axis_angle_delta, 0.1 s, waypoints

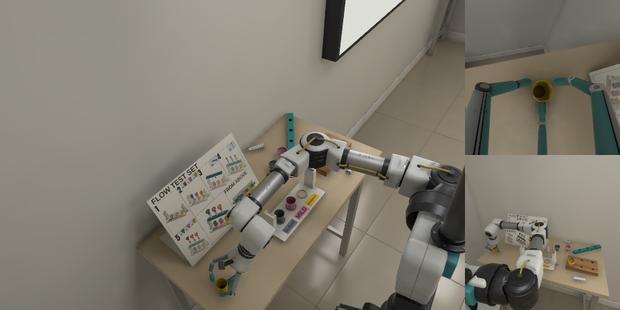R 533 290 31, 35 34 -87, 65 -76 -4, 50, tips 0 -31 199, 27 16 199, -28 15 199. Base. Camera 107 629 1133, 47 -54 -69, -82 -57 -11

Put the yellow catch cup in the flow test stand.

position: 0.0 0.0 0.0; gripper: 3.9; thumb: 0.0 0.6 0.0; index: -0.6 -0.3 0.0; middle: 0.6 -0.3 0.0
base: 0.0 0.1 0.0
